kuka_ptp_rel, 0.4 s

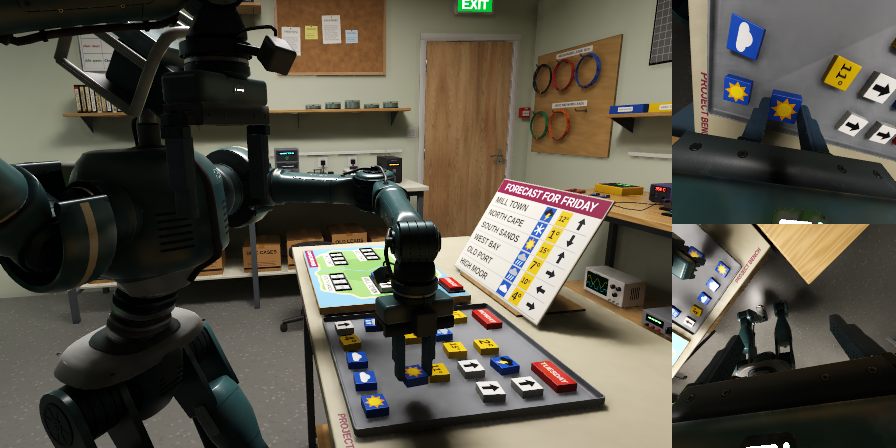R joints 152 45 -118 104 -46 100 -128, 358 -214 366, 0 0 -100, 0 -100 0, 110. L joints 89 13 -97 77 -90 83 12, 507 23 60, 1 0 -100, 79 62 1, 35. Torso joints 393. Base. Camera 648 -583 433, -40 89 -22, 92 40 -2

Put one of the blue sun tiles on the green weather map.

R: PTP_REL {A1 0.01, A2 0.10, A3 -0.02, A4 0.03, A5 -0.03, A6 0.02, A7 -0.05}
L: PTP_REL {A1 2.04, A2 17.77, A3 0.08, A4 19.88, A5 -0.63, A6 0.72, A7 1.24}
L: GRIP(26.9)
